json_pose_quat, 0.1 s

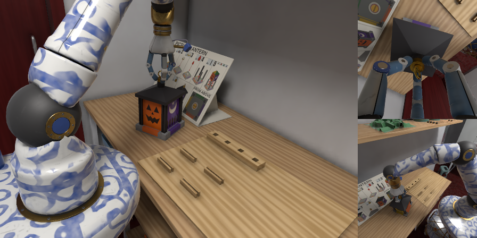R 466 317 210, 0 0 -100, -98 -18 0, 24, tips 0 -19 147, 17 9 147, -18 10 147. Base. Camera 36 -435 496, 50 73 -46, 84 -54 5
{"arm": {"position": [0.466, 0.317, 0.210], "rotation": [0.001, 0.769, -0.639, 0.000], "gripper": 0.024, "thumb": [0.000, -0.019, 0.147], "index": [0.017, 0.009, 0.147], "middle": [-0.018, 0.010, 0.147]}, "base": [0.000, 0.000, 0.000]}

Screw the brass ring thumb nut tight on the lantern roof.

{"arm": {"position": [0.465, 0.317, 0.210], "rotation": [0.001, 0.653, -0.757, 0.000], "gripper": 0.007, "thumb": [0.000, -0.012, 0.143], "index": [0.007, 0.004, 0.141], "middle": [-0.006, 0.003, 0.141]}}
